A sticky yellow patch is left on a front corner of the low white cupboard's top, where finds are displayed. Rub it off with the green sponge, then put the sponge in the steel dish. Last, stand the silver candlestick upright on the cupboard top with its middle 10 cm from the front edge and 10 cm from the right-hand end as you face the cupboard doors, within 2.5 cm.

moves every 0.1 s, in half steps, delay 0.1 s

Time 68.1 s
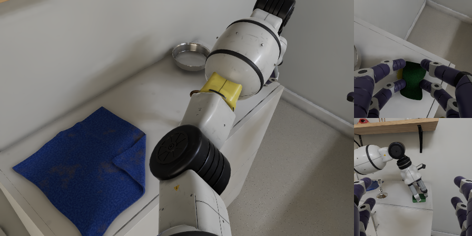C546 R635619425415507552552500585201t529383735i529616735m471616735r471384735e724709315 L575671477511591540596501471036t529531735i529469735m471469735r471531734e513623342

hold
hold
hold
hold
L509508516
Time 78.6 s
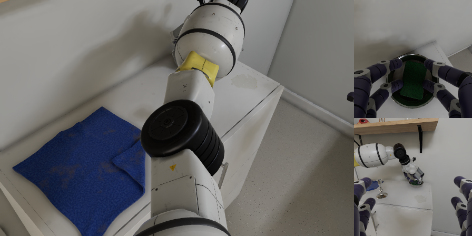C546 R635619426415507552552500585201t529383735i529616735m471616735r471384735e724708314 L524665502482582554593497536052t529539735i529461735m471461734r471538734e509609344

L500488500t500516500i500484500m500480499r500520499
L500486500t500514500i500486500m500484501r500516501
L500490500i500488500m500490501r500510501
Lr500502501
hold
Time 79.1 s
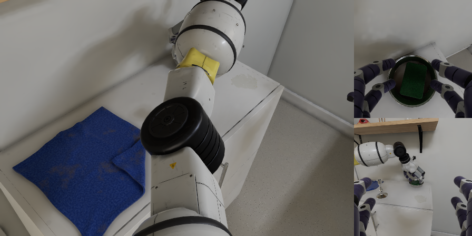C546 R635619425415507552552500585201t529383735i529616735m471616735r471384735e724708314 L524663502482582554593497536090t529558735i529442735m471440735r471560734e509608344

Lm500501500
hold
L499486492
L499472483
L497462458497504499500
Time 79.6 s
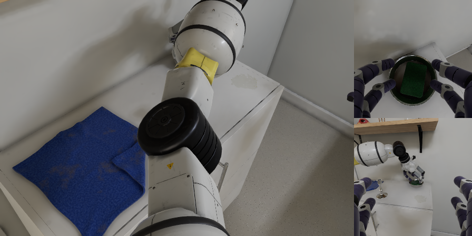C546 R635619426415507552552500585201t529383735i529616735m471616735r471384735e724708314 L524661501482582554593497536092t529558735i529441735m471441735r471559735e507608344

L496462432493508499500
L492466412490510498500
L491470401488510497500t500499500i500502500m500502500r500498500
L493470396486510498500t500497499i500505499m500504499r500496499e421522476
L493470400486510498500t500497500i500502500m500502500r500498500
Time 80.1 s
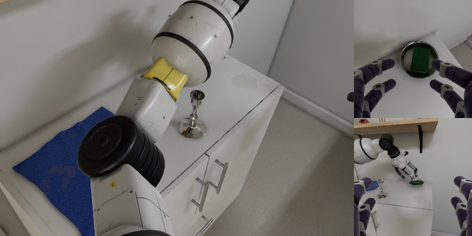C546 R635619425415507552552500586201t529383735i529616735m471616735r471384735e724708314 L523651480486583553596498529090t529558735i529442735m471442735r471558735e482615338

L493468400483510496500t500496500i500505500m500505500r500495500
L491460401481510497500t500498500i500502500m500502500r500498500
L492456398482510499500t500496500i500506500m500505500r500495500
L496460401484508498500t500498500i500502500m500502500r500498500
L497464403484508498500t500497500i500505500m500505500r500495500e455470483
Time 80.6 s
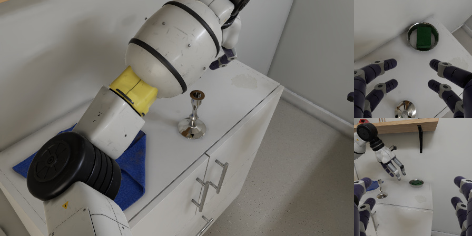C546 R635619425415507552552500585201t529383735i529616735m471616735r471384735e724709315 L522641452491587548598499519079t529552734i529448734m471447734r471553734e463619331

L498466400482510499500i500501500m500502500r500498500e439440475
L500472395482510499500t500497500i500504500m500504500r500496500e429418468
L502480394483510496500t500499500i500499500m500499500r500500501e428416462
L502492401483510496500m500499500r500501500e440440463
L502500410483510496500t500501500e459462472
